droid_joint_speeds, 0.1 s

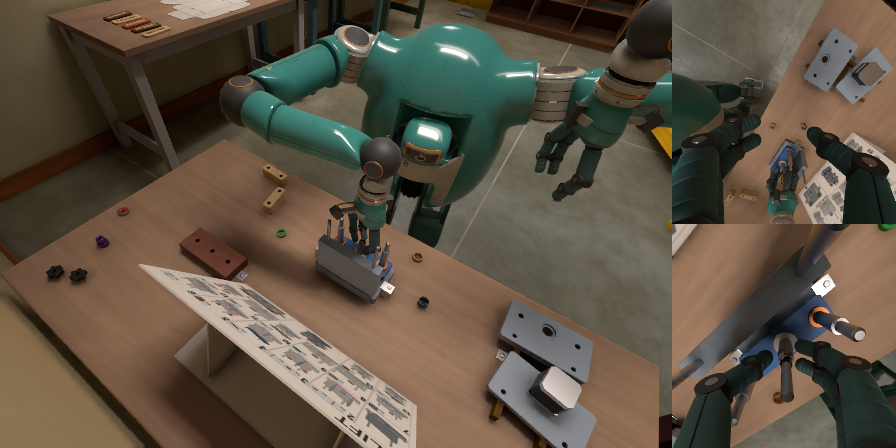R joints 91 46 -72 112 -91 89 46, 393 -64 100, 0 -1 -100, -78 -63 0, 24, tips 0 -21 146, 12 20 146, -12 20 147. L joints 111 83 -59 121 -55 105 83, 320 224 333, -1 0 -100, 98 21 -1, 50, tips 0 34 146, 12 -33 147, -12 -33 146. Torso joints 473. Base. Camera 851 4 682, -63 -19 -75, -34 94 6

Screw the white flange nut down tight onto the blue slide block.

[0.00, 0.00, 0.00, 0.00, 0.00, 0.00, 0.00, 0.83, 0.000, 0.020, 0.000, 0.000, -0.023, -0.002, 0.000, -0.020, 0.002, 0.00, 0.00, 0.00, 0.00, 0.00, 0.00, 0.00, 0.61, 0.000, 0.000, 0.000, 0.000, 0.000, 0.000, 0.000, 0.000, 0.000, 0.000, 0.000, 0.000, 0.00]
